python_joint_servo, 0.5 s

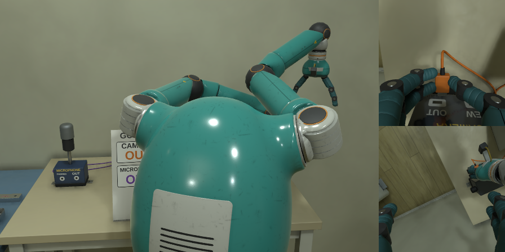R joints 126 -13 92 77 -95 -115 -130, 529 -202 343, 0 0 -100, 0 100 0, 126, tips 0 -75 146, 12 74 147, -12 74 147. L joints 107 22 -96 71 102 -71 3, 500 -49 66, 0 0 -100, -42 91 0, 14, tips 0 17 144, 12 -14 146, -12 -14 146. Torso joints 464. Base. Camera -878 -247 687, 89 33 -31, 34 -94 -1
right.servo_j([2.198, -0.234, 1.614, 1.349, -1.653, -2.000, -2.272])
right.gripper.move(0.126)
right.move_thumb(0.000, -0.075, 0.146)
right.move_index(0.012, 0.074, 0.147)
right.move_middle(-0.012, 0.074, 0.147)
left.servo_j([1.866, 0.377, -1.670, 1.233, 1.778, -1.235, 0.059])
left.gripper.move(0.014)
left.move_thumb(0.000, 0.017, 0.144)
left.move_index(0.012, -0.014, 0.146)
left.move_middle(-0.012, -0.014, 0.146)
torso.move(0.464)
base.move(0.000, 0.000, 0.000)

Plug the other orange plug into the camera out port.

left.servo_j([1.862, 0.370, -1.669, 1.223, 1.772, -1.232, 0.044])
left.gripper.move(0.000)
left.move_thumb(0.000, -0.001, 0.137)
left.move_index(0.012, 0.001, 0.140)
left.move_middle(-0.012, 0.000, 0.141)
